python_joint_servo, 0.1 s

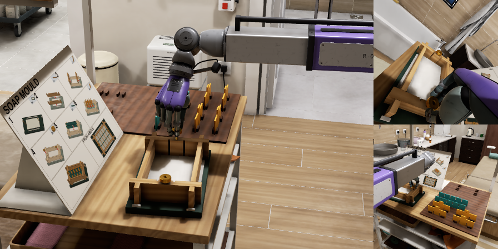R joints 16 89 189 35 -82 -83, 731 -86 99, 1 -4 -100, 45 89 -3, 22, tips 15 28 122, 21 66 123, 3 65 124, -8 31 79, -18 32 70. Torso joints 699. Base. Camera 880 1364 851, -11 -89 -45, -99 11 1
arm.servo_j([0.281, 1.549, 0.189, 0.608, -1.429, -1.448])
arm.gripper.move(0.022)
arm.move_thumb(0.015, 0.028, 0.122)
arm.move_index(0.021, 0.066, 0.123)
arm.move_middle(0.003, 0.065, 0.124)
arm.move_ring(-0.008, 0.031, 0.079)
arm.move_little(-0.018, 0.032, 0.070)
torso.move(0.699)
base.move(0.000, 0.000, 0.000)

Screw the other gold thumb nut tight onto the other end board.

arm.servo_j([0.279, 1.543, 0.188, 0.603, -1.421, -1.451])
arm.gripper.move(0.007)
arm.move_thumb(0.015, 0.033, 0.121)
arm.move_index(0.021, 0.064, 0.123)
arm.move_middle(0.004, 0.062, 0.124)
arm.move_ring(-0.008, 0.031, 0.078)
arm.move_little(-0.018, 0.033, 0.071)
